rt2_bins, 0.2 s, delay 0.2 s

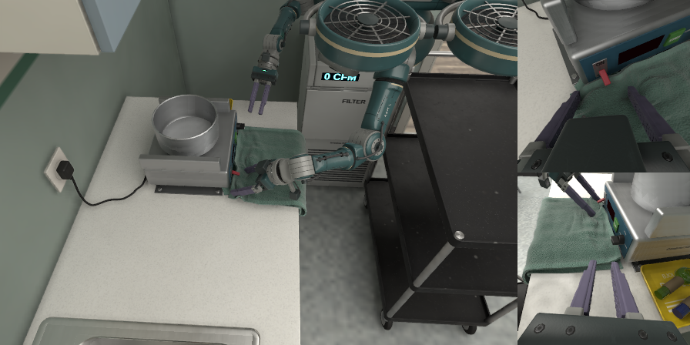R 399 161 968, 21 81 -55, 97 -25 1, 24. L 424 427 931, 70 -27 -66, -37 -93 -1, 80. Camera 338 1072 1796, 4 -62 -79, -100 -5 0

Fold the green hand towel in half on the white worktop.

0 123 149 127 139 124 120 235 128 128 128 128 128 128 0
